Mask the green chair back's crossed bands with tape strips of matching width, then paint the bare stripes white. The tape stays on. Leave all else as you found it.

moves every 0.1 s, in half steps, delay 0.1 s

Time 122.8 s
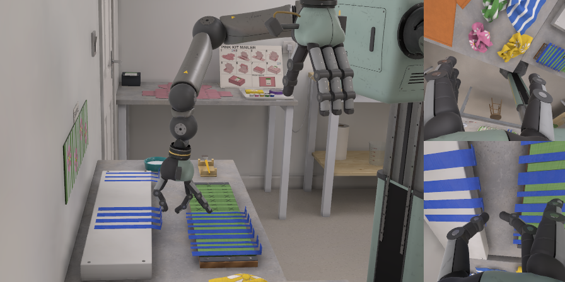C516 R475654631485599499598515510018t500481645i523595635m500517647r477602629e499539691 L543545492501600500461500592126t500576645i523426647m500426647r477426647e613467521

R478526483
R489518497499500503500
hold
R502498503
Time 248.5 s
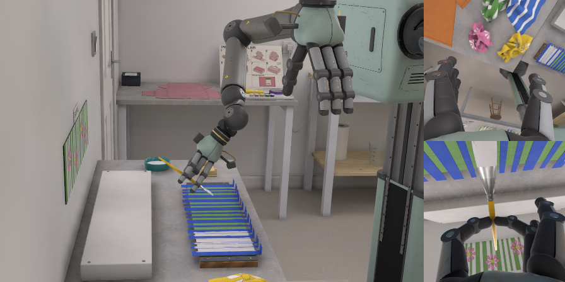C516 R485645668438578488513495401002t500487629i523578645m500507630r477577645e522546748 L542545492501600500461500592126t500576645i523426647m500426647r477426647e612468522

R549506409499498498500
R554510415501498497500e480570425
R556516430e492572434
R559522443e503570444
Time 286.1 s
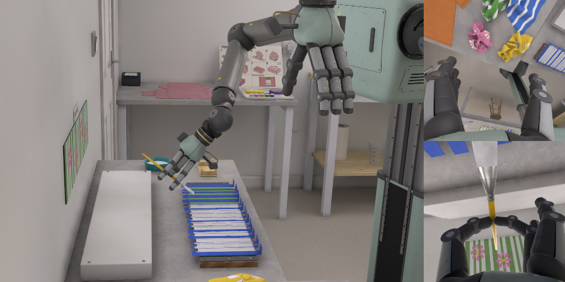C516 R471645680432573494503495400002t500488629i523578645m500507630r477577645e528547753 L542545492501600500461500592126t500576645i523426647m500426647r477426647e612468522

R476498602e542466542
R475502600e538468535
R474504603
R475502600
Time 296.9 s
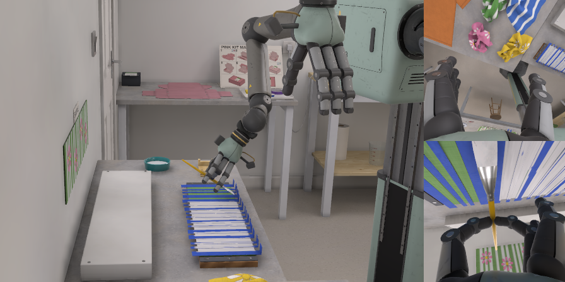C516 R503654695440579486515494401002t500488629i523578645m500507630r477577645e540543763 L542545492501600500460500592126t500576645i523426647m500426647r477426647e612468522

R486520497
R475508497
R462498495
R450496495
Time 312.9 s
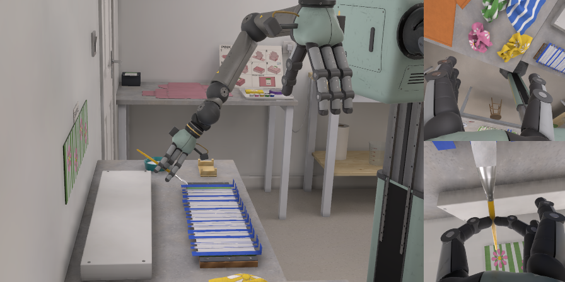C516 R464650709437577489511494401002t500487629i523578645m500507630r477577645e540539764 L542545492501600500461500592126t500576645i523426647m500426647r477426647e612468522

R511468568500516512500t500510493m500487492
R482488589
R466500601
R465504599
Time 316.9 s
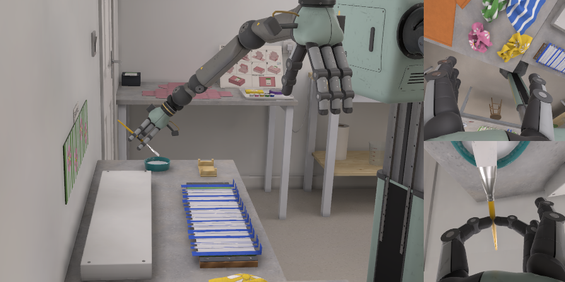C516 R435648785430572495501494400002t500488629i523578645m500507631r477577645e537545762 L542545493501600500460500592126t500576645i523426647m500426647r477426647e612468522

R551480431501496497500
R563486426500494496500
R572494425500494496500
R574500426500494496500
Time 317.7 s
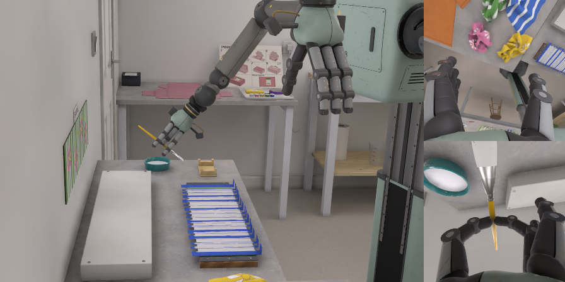C516 R460645755435575491507495400002t500488629i523578645m500507631r477577645e550527771 L542545493501600500460500592126t500576645i523426647m500426647r477426647e612468522

R573498427500494496500
R573500427500494496500e514496508
R574502426500494496500
R572504430499494498500
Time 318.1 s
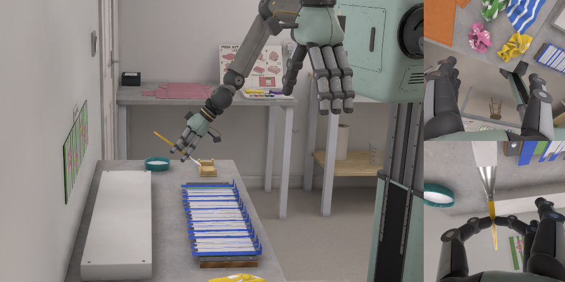C516 R476645739438577488512494401002t500488629i523578645m500507631r477577645e554524773 L542545493501600500461500592126t500576645i523426647m500426647r477426647e612468522

R572510434501494497500
R567516440
R564522447
R550522460
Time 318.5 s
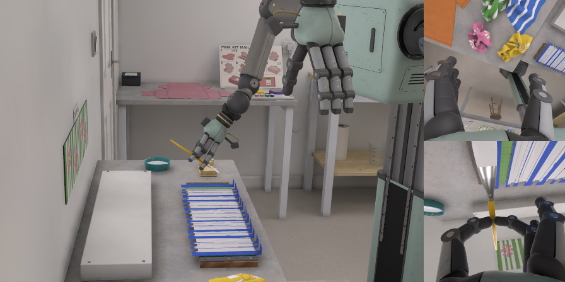C516 R491647725440578486515494401002t500488629i523578645m500507631r477577645e554525773 L542545492501600500460500592126t500576645i523426647m500426647r477426647e612468522

R537516472
R522508486
hold
hold
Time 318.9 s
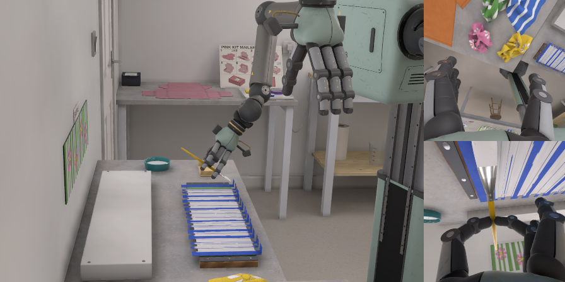C516 R499651718440579486515494401002t500488629i523578645m500507631r477577645e551530771 L542545492501600500461500592126t500576645i523426647m500426647r477426647e612468522

hold
hold
hold
hold
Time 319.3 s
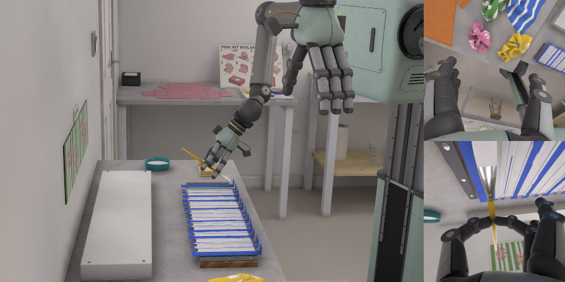C516 R499651719440578486515494401002t500488629i523578645m500507631r477577645e551530771 L542545492501600500461500592126t500576645i523426647m500426647r477426647e612468522

R510510501
R517520501
R514530501
R502530499
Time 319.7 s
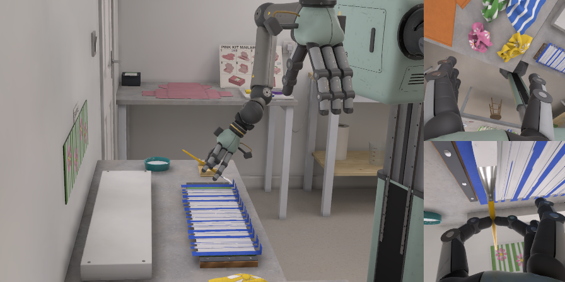C516 R501653719440578486515494401002t500488629i523578645m500507631r477577645e550532771 L542545492501600500460500592126t500576645i523426647m500426647r477426647e612468522

R487518498
R476506499
R462498495
R450498495
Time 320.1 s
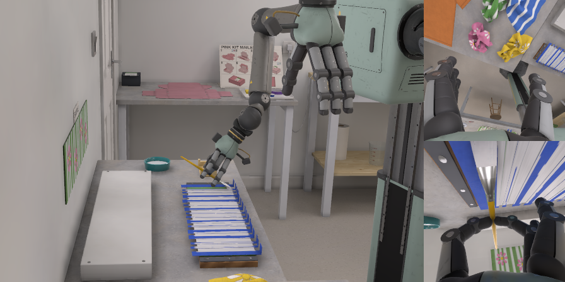C516 R498658718440578486515494401002t500488629i523578645m500507631r477577645e548536769 L542545492501600500460500592126t500576645i523426647m500426647r477426647e612468522

R441498492
R436498492
R435496493
R437496494
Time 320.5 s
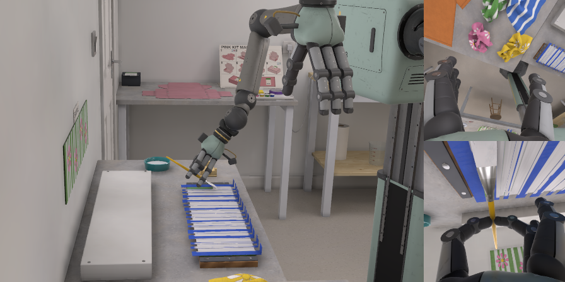C516 R486658717440578486515494401002t500488629i523578645m500507631r477577645e545537768 L542545492501600500460500592126t500576645i523426647m500426647r477426647e612468522

R439498493
R437498494
R437498494e471512480
R437496494
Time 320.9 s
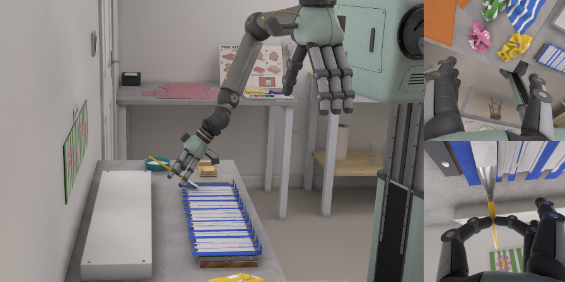C516 R472658716440578486515494401002t500488629i523578645m500507631r477577645e541539765 L542545492501600500461500592126t500576645i523426647m500426647r477426647e612468522

R451496493
R474496495
R492478498
R508464502
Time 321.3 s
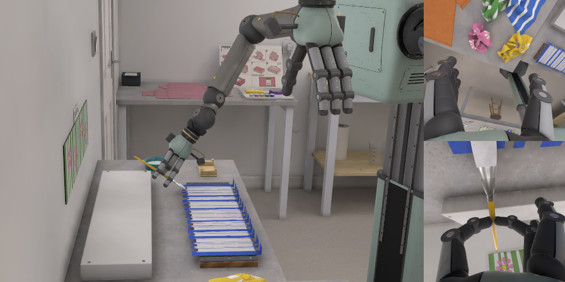C516 R461658714440578486515494401002t500488629i523578645m500507631r477577645e537541762 L542545492501600500461500592126t500576645i523426647m500426647r477426647e612468522

R511472503
Rt500509494m500486490
R502498499
hold
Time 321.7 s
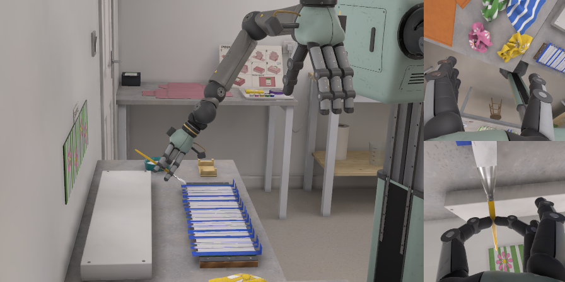C516 R462653715439578486515494401002t500488629i523578645m500507631r477577645e539538764 L543545493501600500460500592126t500576645i523426647m500426647r477426647e612468522

R502498499
hold
R510488501
R523472502
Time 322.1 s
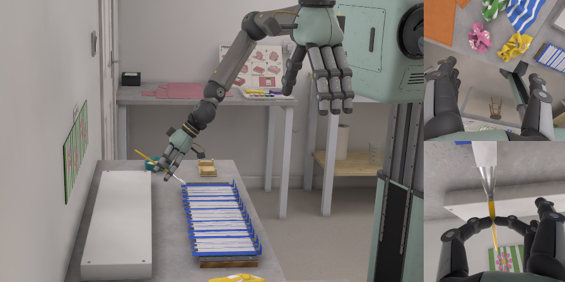C516 R461653714440578486515494401002t500488629i523578645m500507631r477577645e539538764 L542545492501600500461500592126t500576645i523426647m500426647r477426647e612468522

R531462509502494499500
R533462520504486495500
R528474530507476493500
R517492534511468491500
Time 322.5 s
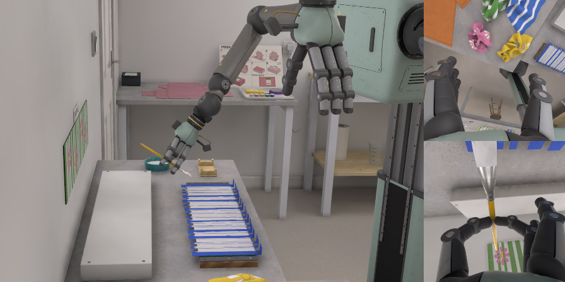C516 R467646717442580484520495402002t500488629i523578645m500507631r477577645e545533768 L542545492501600500461500592126t500576645i523426647m500426647r477426647e612468522

R512504539513466490500
R514508541514466489500
R516508542514464489500
R519508542513464490500
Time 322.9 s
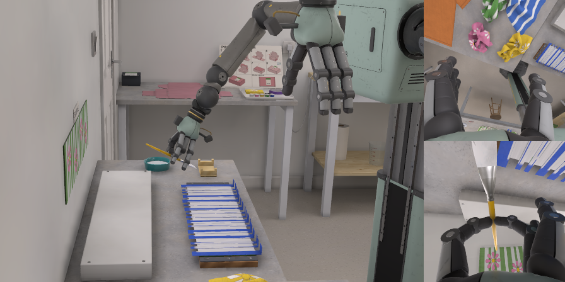C516 R470646725452585479543502410002t500488629i523578645m500507631r477577645e548529770 L542545493501600500460500592126t500576645i523426647m500426647r477426647e612468522

R523508545513466490500
R523510542514466492500
R525510544514466492500
R526510545514466489500
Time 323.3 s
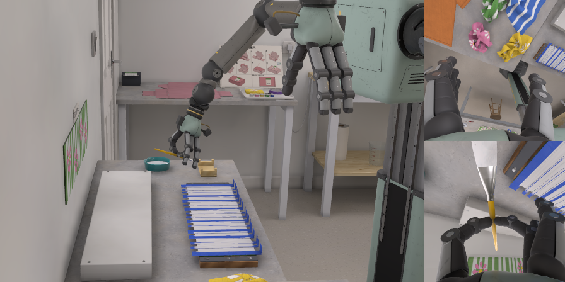C516 R475649734465591476566506425002t500488629i523578645m500507631r477577645e549528771 L542545493501600500461500592126t500576645i523426647m500426647r477426647e612468522

R528510549514466489500
R530510549513466490500
R533510553513466490500
R533510553513466490500
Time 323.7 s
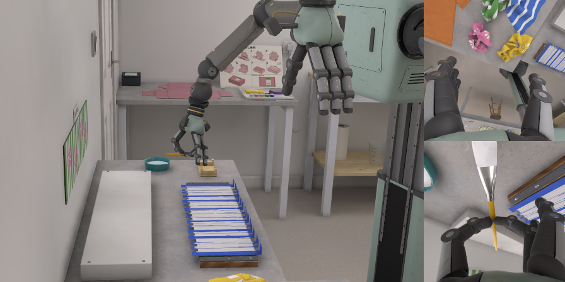C516 R481651745479595478583506445002t500488629i523578645m500507631r477577645e549528771 L542545493501600500460500592126t500576645i523426647m500426647r477426647e612468522

R535510556514464489500
R536510558514464489500
R537510560514466492500
R538510561514466492500
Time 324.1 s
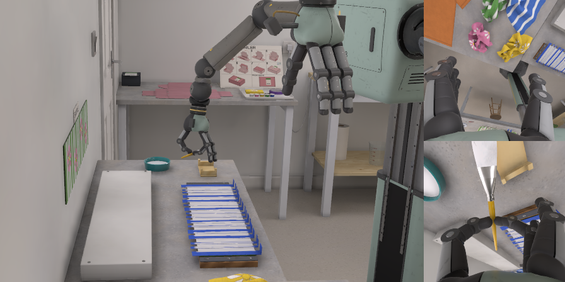C516 R488654758492598484595503470002t500488629i523578645m500507631r477577645e548529770 L542545493501600500461500592126t500576645i523426647m500426647r477426647e612468522

R540510565514466489500
R540508565514466489500
R537514564513468490500
R530526552510474494500
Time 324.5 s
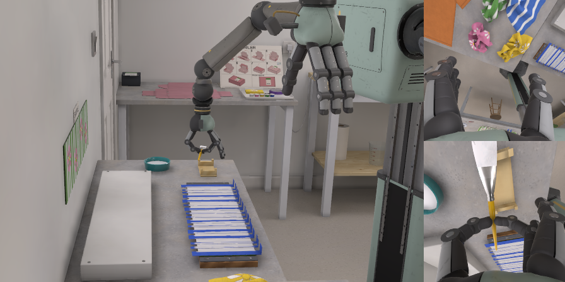C516 R496657772503600493600497496002t500488629i523578645m500507631r477577645e547530770 L542545493501600500460500592126t500576645i523426647m500426647r477426647e612468522

R521538534509482495500
R512550516
R502546503
R503534501
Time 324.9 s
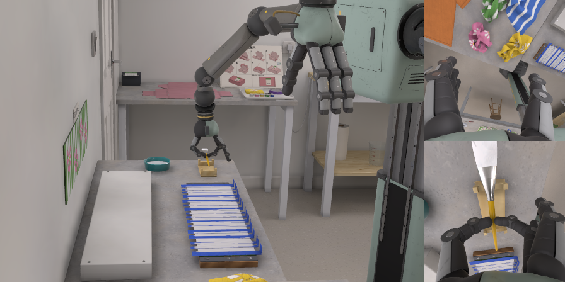C516 R501665780508600499599492509002t500488629i523578645m500507631r477577645e543536767 L542545493501600500460500592126t500576645i523426647m500426647r477426647e612468522

R502518499
hold
R502498499501498502500
hold
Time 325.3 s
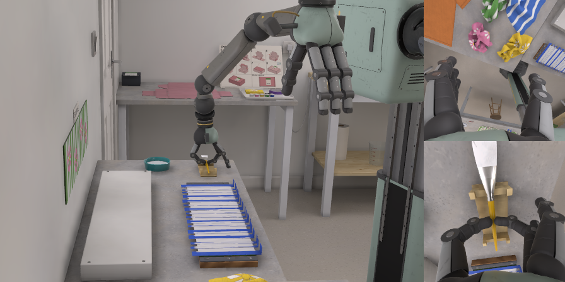C516 R501670781508600499599492509002t500488629i523578645m500507631r477577645e541539765 L542545493501600500461500592126t500576645i523426647m500426647r477426647e612468522

hold
Rt500507496m500489493
Rt500502499m500496498
Rt500499500m500501500
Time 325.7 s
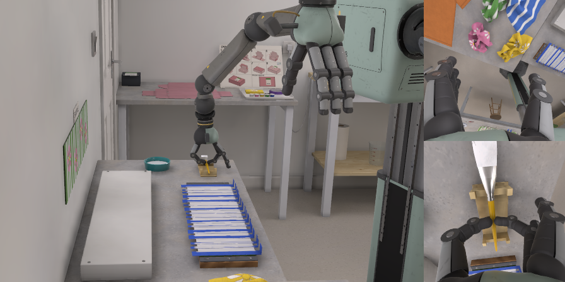C516 R501670781508600499599493510002t500488629i523578645m500507631r477577645e542539765 L542545493501600500460500592126t500576645i523426647m500426647r477426647e612468522

hold
Rt500499500m500501500
Rt500498500m500502500
Rt500496500i500502499m500504500r500502499
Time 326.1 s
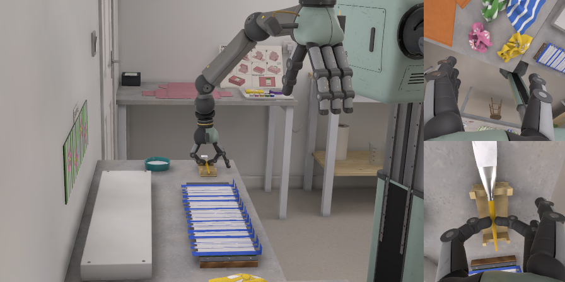C516 R501670781508600499599493510003t500487629i523578645m500508631r477577645e542539766 L542545493501600500461500592126t500576645i523426647m500426647r477426647e612468522

Rt500493500i500509495m500508500r500509495
Rt500491500i500516491m500511500r500513493
Rt500489501i500516490m500512500r500518490
Rt500489500i500514490m500512500r500513492
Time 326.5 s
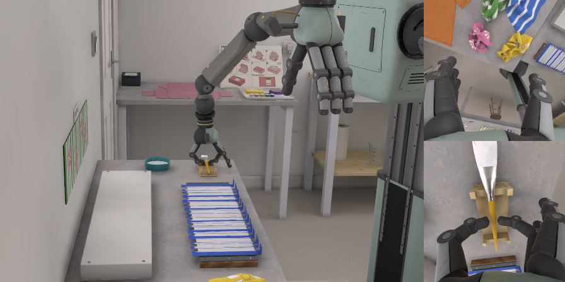C516 R501670781508600499599493510016t500481629i523586641m500515631r477585641e542539766 L542545493501600500461500592126t500576645i523426647m500426647r477426647e612468522

Rt500488500i500509493m500512500r500510493
Rt500488505i500506495m500512503r500505496
Rt500487509i500504497m500512507r500504497
Rt500487513m500511511r500504496
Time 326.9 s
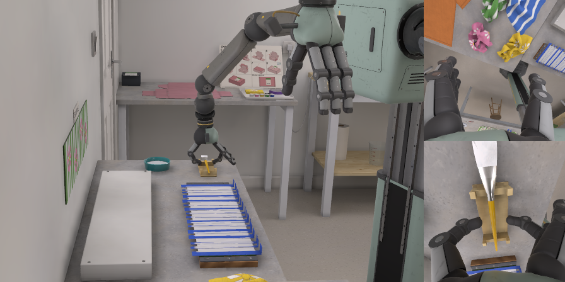C516 R501670781508600499599493510043t500468630i523600631m500529631r477599633e542539766 L542545493501600500460500592126t500576645i523426647m500426647r477426647e612468522

Rt500492509m500508509
Rt500497504
Rt500498501
Rt500501499
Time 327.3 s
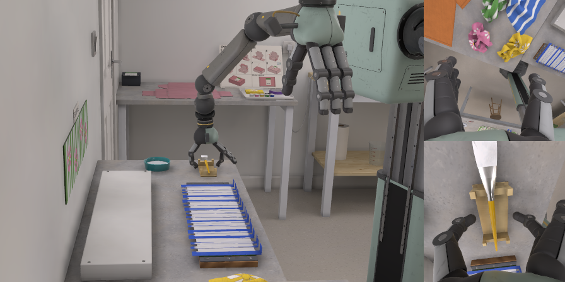C516 R501670781508600499599493510067t500456642i523602629m500541642r477602629e542539766 L542545493501600500460500592126t500576645i523426647m500426647r477426647e612468522

hold
hold
hold
hold
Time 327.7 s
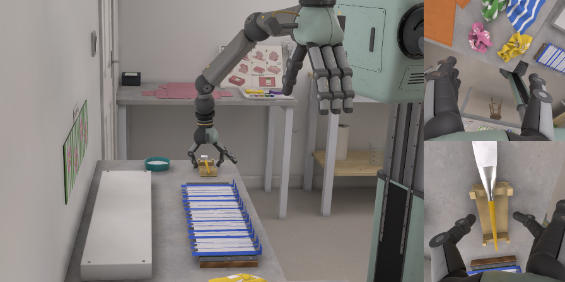C516 R501670781508600499599493510067t500457641i523602629m500541643r477602629e542539766 L542545493501600500460500592126t500576645i523426647m500426647r477426647e612468522

hold
hold
hold
hold
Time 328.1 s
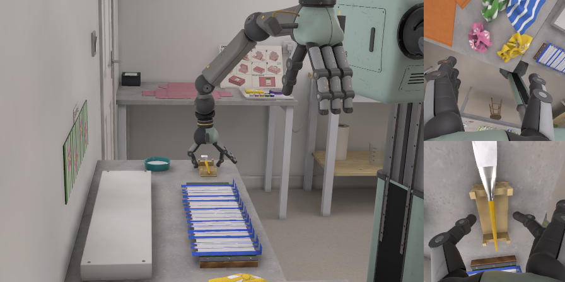C516 R501670781508600499599493510066t500458641i523602629m500541643r477602629e542539766 L542545493501600500460500592126t500576645i523426647m500426647r477426647e612468522

R502488499
R503476498
R504460500
R504448500
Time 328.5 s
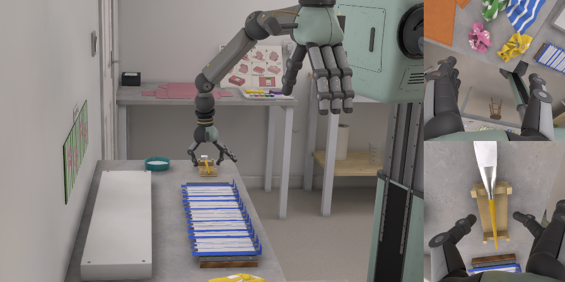C516 R501668781507600499599493510066t500458641i523602629m500541643r477602629e543537766 L542545493501600500461500592126t500576645i523426647m500426647r477426647e612468522

R503430501
R502412499
R503406501
R504410500e536468516
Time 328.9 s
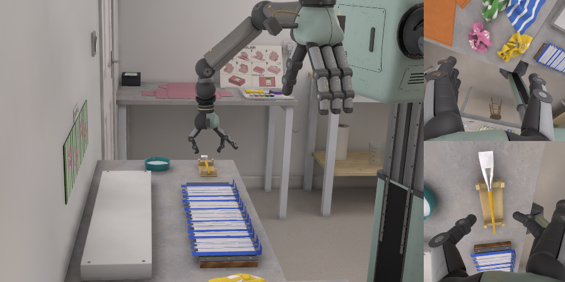C516 R501653781507600500599493510066t500458641i523602629m500541643r477602629e549528770 L542545493501600500460500592126t500576645i523426647m500426647r477426647e612468522

R503430498
R502456499
R503478501
R502492499
